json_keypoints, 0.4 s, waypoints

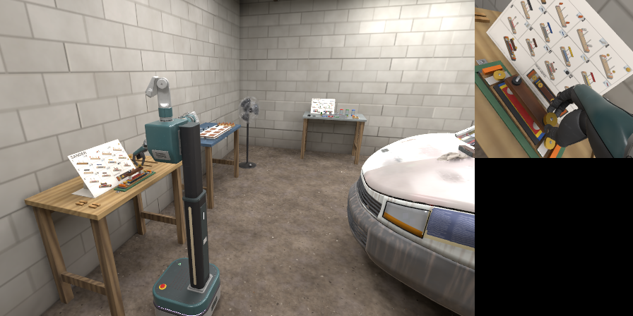R 448 -215 112, -1 1 -100, 94 34 0, 19, tips 15 30 124, 24 64 125, 6 65 125, -10 42 56, -22 42 51. Base. Camera -759 1225 768, 29 -90 -33, -95 -30 0
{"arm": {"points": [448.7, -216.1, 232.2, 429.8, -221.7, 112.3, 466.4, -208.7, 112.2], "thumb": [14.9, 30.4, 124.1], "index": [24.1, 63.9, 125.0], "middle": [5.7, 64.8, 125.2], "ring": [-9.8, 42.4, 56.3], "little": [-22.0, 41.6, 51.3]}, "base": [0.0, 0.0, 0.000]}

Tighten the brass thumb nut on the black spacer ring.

{"arm": {"points": [449.1, -214.6, 231.5, 437.7, -208.8, 111.6, 459.4, -219.4, 111.4], "thumb": [17.2, 50.3, 117.3], "index": [22.0, 54.7, 122.2], "middle": [5.6, 54.8, 121.3], "ring": [-9.8, 42.6, 56.0], "little": [-21.5, 41.2, 51.7]}}
